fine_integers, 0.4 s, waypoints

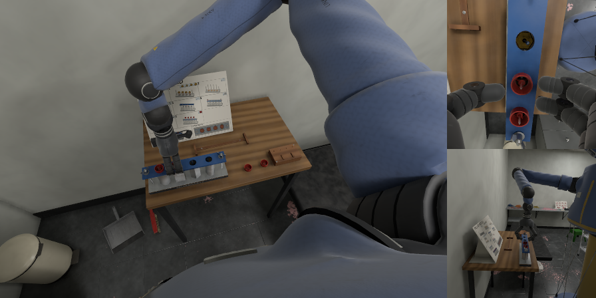R 577 -14 142, 1 0 -100, -99 14 -1, 41, tips 0 -33 158, 15 31 160, -15 30 160. Head -22 53. Camera 126 -32 783, 55 -23 -81, -38 -92 0
57664,-1370,14155,-20544,23642,-118,4141,0,-3337,15844,1517,3064,15989,-1517,3045,15986,-3905,9318

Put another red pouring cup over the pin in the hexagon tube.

55895,-8875,16314,-20292,23894,8,4307,0,-3428,15852,1517,3196,15982,-1517,3196,15978,-3903,9312
